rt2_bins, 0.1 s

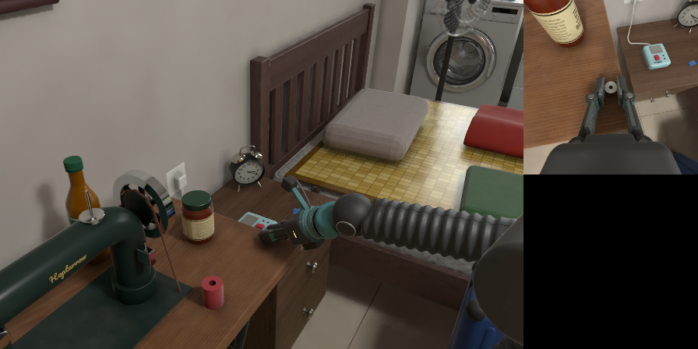R 493 120 19, 80 15 -58, 19 -98 0, 19. Camera -107 652 646, 66 -55 -51, -64 -77 1

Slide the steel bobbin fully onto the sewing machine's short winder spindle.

0 126 131 132 128 128 128 255
